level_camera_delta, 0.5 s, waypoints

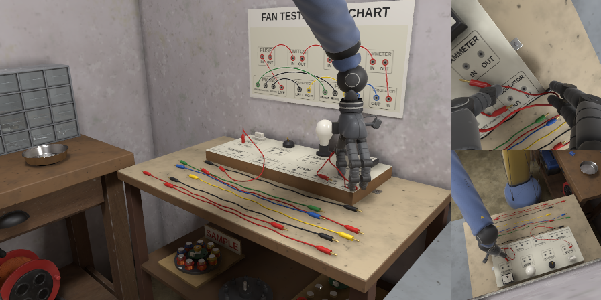R 324 428 1004, 1 100 -8, 8 -8 -99, 90, tips 0 -57 176, 15 55 178, -15 55 178. Base. Camera 496, -1 32 95, 100 4 0

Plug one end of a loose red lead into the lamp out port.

R500507500500500500501t500500500i500501500m500500500 B500500500
